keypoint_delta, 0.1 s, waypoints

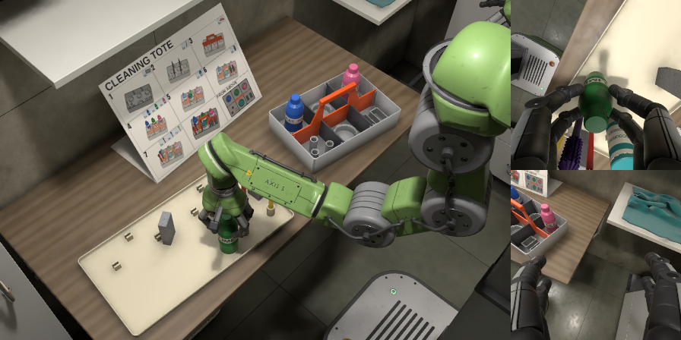R 572 945 1200, -64 67 39, 36 -18 91, 126, tips 18 -74 147, 18 74 147, -18 74 147, -18 -74 147. L -71 1101 669, 0 100 0, -97 0 26, 31, tips 18 24 148, 18 -23 147, -18 -24 148, -18 24 148. Base. Camera 1204, 0 80 60, 100 1 0

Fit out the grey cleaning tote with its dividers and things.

R500500500501501500500499500i500500500m500500500 L500500500518501495482501505t500481493i500521491m500523491r500477490 B500500500
